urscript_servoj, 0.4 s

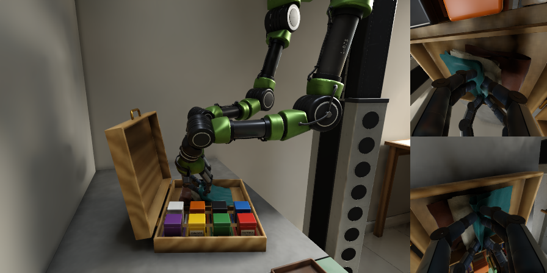R joints -33 15 72 -9 -66 -136, 478 75 61, -30 17 -94, -95 7 32, 5, tips 0 -11 145, 12 11 146, -12 11 146. L joints 2 5 84 -154 70 -16, 484 154 62, -33 -27 -91, 92 -31 -24, 5, tips 0 11 145, 12 -11 146, -12 -11 147. Torso joints 757. Base. Camera 530 827 399, -8 -97 -22, -100 9 0
servoj([-0.5839, 0.2639, 1.2605, -0.1507, -1.1513, -2.3718]) # right
rq_move(245) # right
set_thumb([0.000, -0.011, 0.145]) # right
set_index([0.012, 0.011, 0.146]) # right
set_middle([-0.012, 0.011, 0.146]) # right
servoj([0.0338, 0.0838, 1.4615, -2.6828, 1.2146, -0.2777]) # left
rq_move(244) # left
set_thumb([0.000, 0.011, 0.145]) # left
set_index([0.012, -0.011, 0.146]) # left
set_middle([-0.012, -0.011, 0.147]) # left
set_torso([0.757])
set_base([0.000, 0.000, 0.0000])

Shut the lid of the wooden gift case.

servoj([-0.5790, 0.2720, 1.2600, -0.1485, -1.1576, -2.3780]) # right
rq_move(201) # right
set_thumb([0.000, -0.022, 0.146]) # right
set_index([0.012, 0.021, 0.147]) # right
set_middle([-0.012, 0.021, 0.147]) # right
servoj([0.0330, 0.0925, 1.4606, -2.6830, 1.2192, -0.2746]) # left
rq_move(201) # left
set_thumb([0.000, 0.022, 0.146]) # left
set_index([0.012, -0.021, 0.147]) # left
set_middle([-0.012, -0.021, 0.147]) # left
set_base([0.000, 0.000, 0.0001])
